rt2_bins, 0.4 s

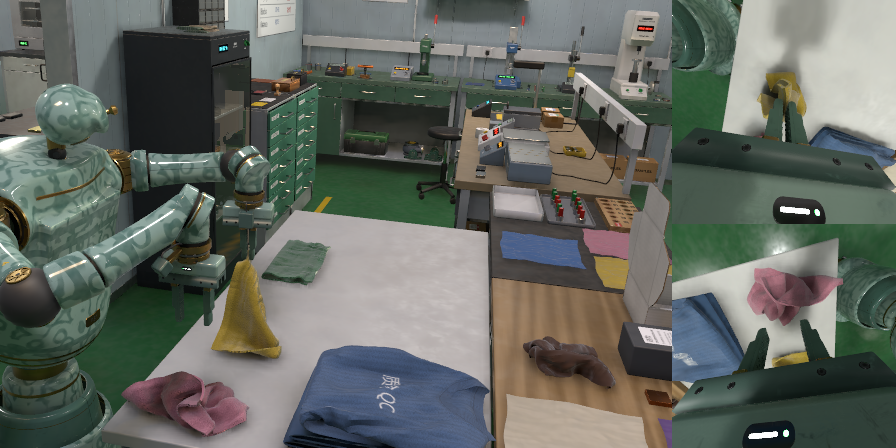R 511 -219 1013, 0 1 -100, -100 -2 0, 45. L 501 111 1007, -1 -1 -100, 99 17 -1, 6. Base. Camera 974 -1239 1599, -18 92 -34, 98 21 5

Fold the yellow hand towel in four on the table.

0 128 128 128 128 128 128 151 131 170 148 128 128 109 238 128 128 128
